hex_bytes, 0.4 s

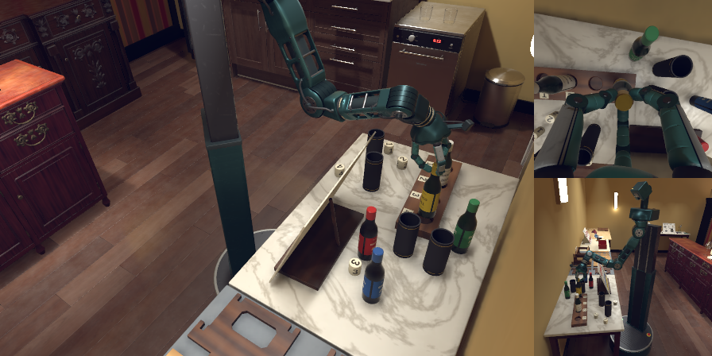R 414 720 877, 27 95 -18, -82 12 -56, 20, tips 0 -18 152, 17 10 152, -15 9 152. Base. Camera 946, -4 64 77, 100 7 0

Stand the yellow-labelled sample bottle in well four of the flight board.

7A081B8F87E17D47FBF68800800800800800800800800800800800800
